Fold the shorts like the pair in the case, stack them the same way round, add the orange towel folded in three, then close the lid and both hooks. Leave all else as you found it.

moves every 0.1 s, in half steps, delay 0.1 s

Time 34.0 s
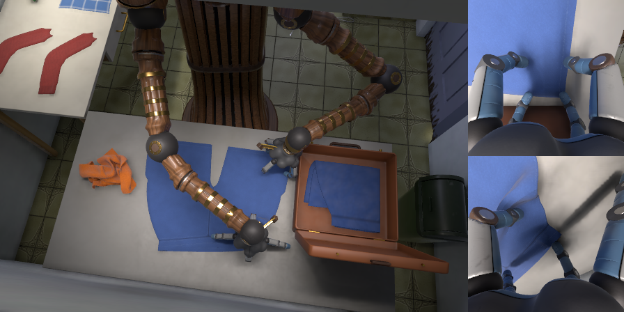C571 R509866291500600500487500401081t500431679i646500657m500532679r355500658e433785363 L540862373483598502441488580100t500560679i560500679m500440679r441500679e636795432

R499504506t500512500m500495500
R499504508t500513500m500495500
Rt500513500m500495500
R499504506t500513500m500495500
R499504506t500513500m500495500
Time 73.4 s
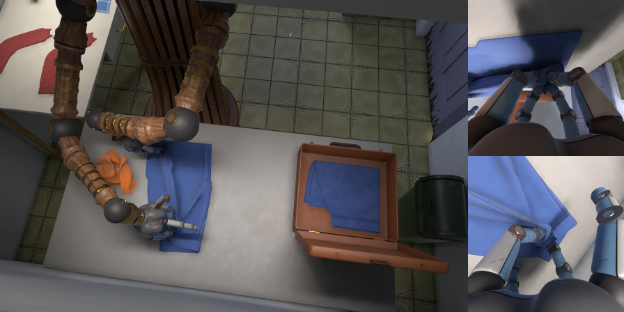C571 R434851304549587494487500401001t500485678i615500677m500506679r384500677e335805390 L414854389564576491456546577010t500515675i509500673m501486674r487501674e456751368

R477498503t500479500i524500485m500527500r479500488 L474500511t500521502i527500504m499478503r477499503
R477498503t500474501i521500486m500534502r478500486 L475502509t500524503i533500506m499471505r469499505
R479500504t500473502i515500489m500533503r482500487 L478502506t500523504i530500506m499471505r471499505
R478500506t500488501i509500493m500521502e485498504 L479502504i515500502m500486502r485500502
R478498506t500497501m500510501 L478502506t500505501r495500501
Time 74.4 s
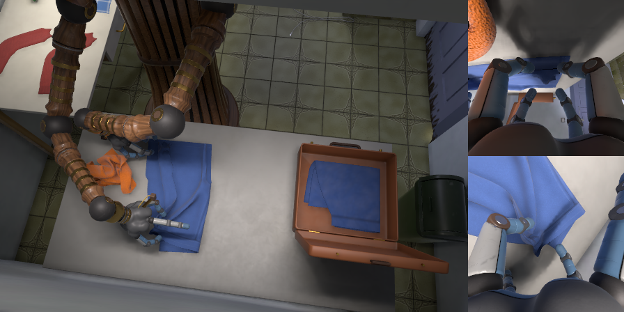C571 R421852305549587493486500401069t500455679i645500658m500544679r354500658e327808394 L400856391564576491456545577070t500545679i545500679m500455679r455500679e444754373

hold
Rt500497500m500503500 L502498501499500502500t500503500i503500500m500497500r497500500
R501494503t500495500m500505500 L501494503t500505500i505500500m500495500r495500500
R499488502501500503500m500505500 L501488503500500504500
R499484502500500504500 L500484504501500507500
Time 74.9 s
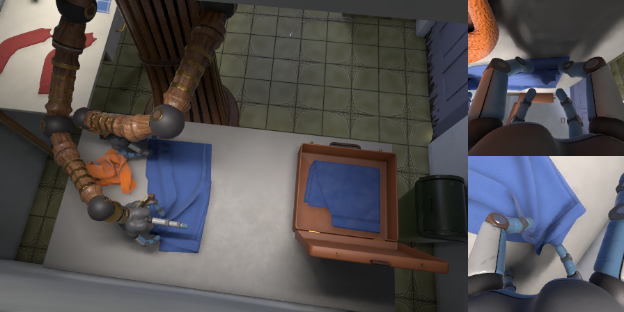C571 R420851306549587493486500401075t500452679i645500658m500547679r354500658e327808395 L400856392563577491456545577075t500548679i547500679m500453679r453500679e444754373

R498482504500500504500 L502480505501500509500e517482492
R498478504499500506500 L502476505501500509500e517478492
R497476503501500507500 L502474505502500510500
R496476505501500507500 L503470503502500510500
R495472502501500507500 L503468503502500512500
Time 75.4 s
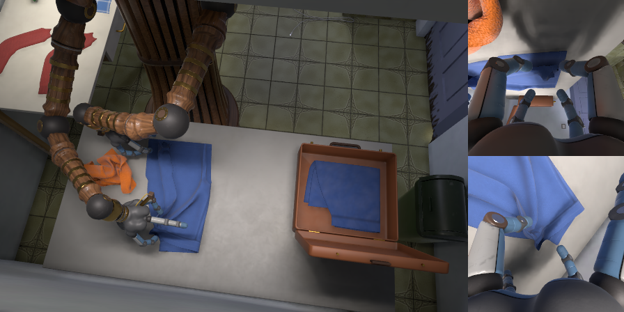C571 R419846306545589494486500401080t500450679i645500658m500550679r354500658e326804392 L400850392556582492452540578080t500550679i550500679m500450679r450500679e451748370

R495470502501500509500 L503468503502500512500
R497470503501500509500 L503466503503500514500
R497468503501500509500e501468478 L504462502503500514500
R497468503502500512500 L508462501504500517500
R498470504503500514500e506478487 L513462501503500519500e559474488
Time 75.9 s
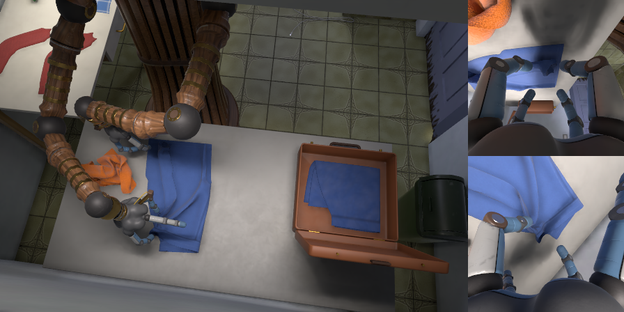C571 R417838306537593494486499401080t500450679i645500658m500550679r354500658e325796387 L400840393545589493448532579080t500550679i550500679m500450679r450500679e462742366

R498470504502500516500e514464471 L520462498502500520500e570472489
R499470502504500517500e513456469 L526462496504500521500e582478492
R497470501504500517500e514458471 L533464494505498519500e590482493
R500472504503500514500 L536466492503498519500
R498472504501500513500 L538466492503500519500
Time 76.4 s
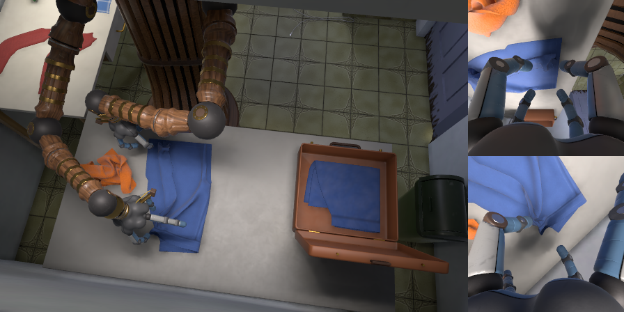C571 R415831306524597496486500401080t500450679i645500658m500550679r354500658e328787381 L405831391527596496443520579080t500550679i550500679m500450679r450500679e484735364

R499476502501500513500 L538468492504500517500
R501476503502500512500 L538472492503500514500
R501480503502500510500 L535476493503500512500
R499482502502500510500 L531478494502500512500
R501486503502500510500 L525482493502500510500e558492512
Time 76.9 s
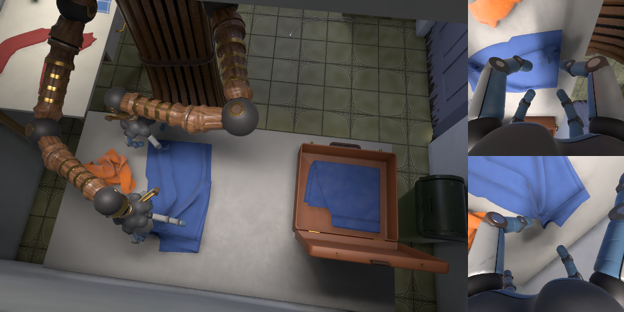C571 R415825306514599497486499401080t500450679i645500658m500550679r354500658e331782377 L414824389514599498441510580080t500550679i550500679m500450679r450500679e503733366

R501490503 L519484495501500507500
L512492498
R499496502499500502500 L504498502
R499498502
hold
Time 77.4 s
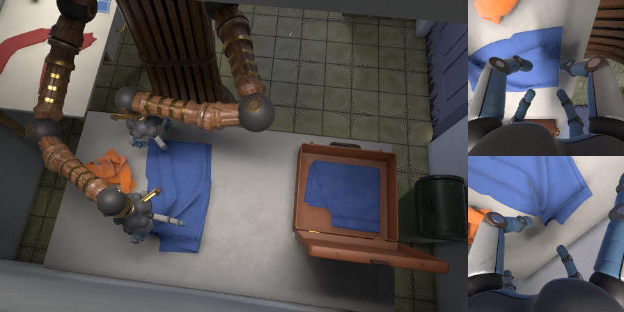C571 R415823306509600498486500401080t500450679i645500658m500550679r354500658e333779376 L418821388508600499441506580080t500550679i550500679m500450679r450500679e512731368

hold
hold
R503498503
L503500503
hold
hold
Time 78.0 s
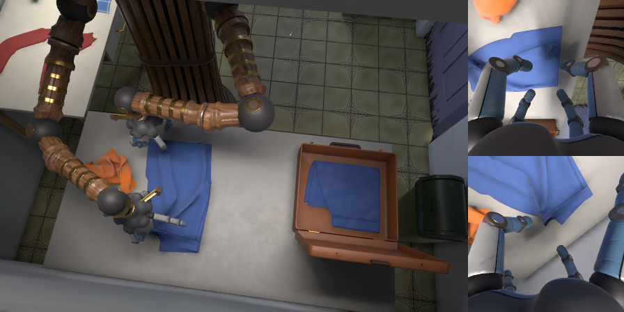C571 R415823307509600498486500401080t500450679i645500658m500550679r354500658e333779375 L418821388508600499440506580080t500550679i550500679m500450679r450500679e512731368

hold
R501502503t500506500m500494500 L504502500500504500500t500506500i506500500m500494500r494500500
R502506501501502503500t500511500m500489500 L510504498502508501500t500511500i511500500m500489500r489500500
R502508501t500512500m500488500 L512506497502510501500t500515500i516500500m500484500r484500500
R504508502499502502500t500512500m500488500 L515508496503512499500t500516500i517500500m500483500r483500500
R502512501499504502500t500512500m500487500 L518510494503514499500t500517500i518500500m500482500r482500500
